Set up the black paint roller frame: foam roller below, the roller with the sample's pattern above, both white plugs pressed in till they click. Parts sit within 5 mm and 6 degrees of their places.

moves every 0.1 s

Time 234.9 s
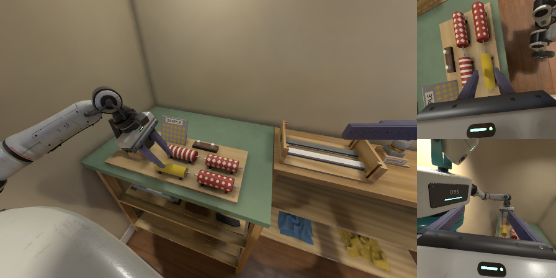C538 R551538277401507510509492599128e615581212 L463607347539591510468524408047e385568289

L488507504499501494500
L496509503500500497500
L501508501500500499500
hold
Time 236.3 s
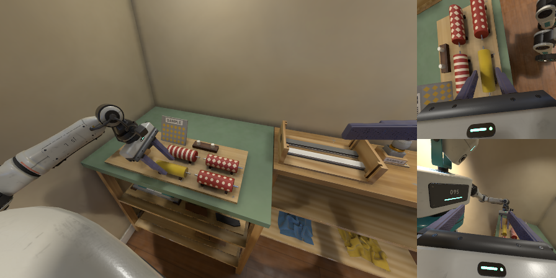C538 R551538277401507510509492599128e615581212 L464619349546588509470525408052e387575286

L507512501
L504508501501500500495
L502505501
L501503500
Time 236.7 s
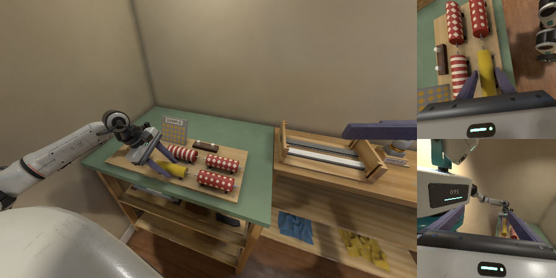C538 R551538277401507510509492599128e615581212 L466623350546588510470526408047e387576286

L501501500500500500495
hold
L500500500500500500495
hold
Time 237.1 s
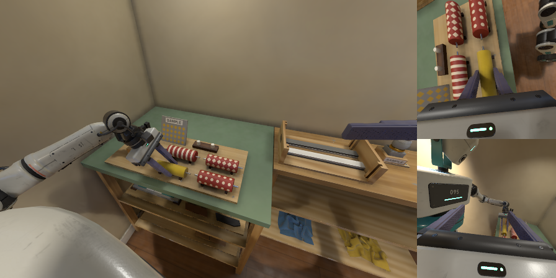C538 R551538277401507510509492599128e615581212 L466623350546588510470526408041e388576286

hold
hold
L500494500500500500495
L500486500
L500473500
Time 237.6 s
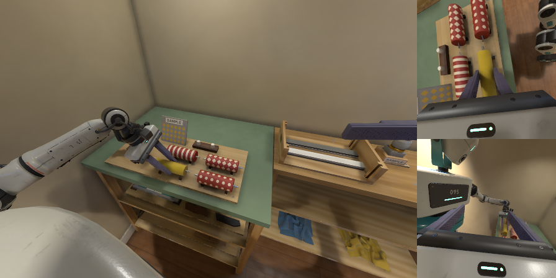C538 R551538277401507510509492599128e615581212 L466620350546588510470526408041e387575287

L500463500
L500453500
L500447500
L500445500
